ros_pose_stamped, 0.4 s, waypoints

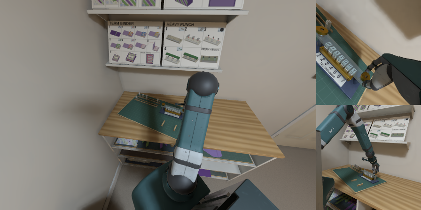R 455 -389 98, 0 0 -100, 69 -72 0, 9, tips 9 32 125, 20 68 126, 6 44 70. Base. Head -30 43. Camera 12 132 770, 63 -36 -69, -50 -87 0
pose: {position: {x: 0.4547, y: -0.3887, z: 0.0979}, orientation: {x: -0.928, y: -0.372, z: -0.001, w: 0.002}}
gripper: {position: 0.0088}
thumb: {thumb_x: 0.0089, thumb_y: 0.0319, thumb_z: 0.1247}
index: {index_x: 0.0202, index_y: 0.0678, index_z: 0.1256}
middle: {middle_x: 0.0063, middle_y: 0.0436, middle_z: 0.0701}
base: {forward: 0.0000, left: 0.0000, turn_left: 0.000}
head: {pan: -0.518, tilt: 0.759}

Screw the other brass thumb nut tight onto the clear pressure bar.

pose: {position: {x: 0.4537, y: -0.3889, z: 0.0977}, orientation: {x: -0.929, y: -0.371, z: 0.000, w: 0.002}}
gripper: {position: 0.0086}
thumb: {thumb_x: 0.0170, thumb_y: 0.0291, thumb_z: 0.1243}
index: {index_x: 0.0140, index_y: 0.0708, index_z: 0.1251}
middle: {middle_x: 0.0063, middle_y: 0.0436, middle_z: 0.0699}
base: {forward: -0.0001, left: 0.0000, turn_left: -0.001}
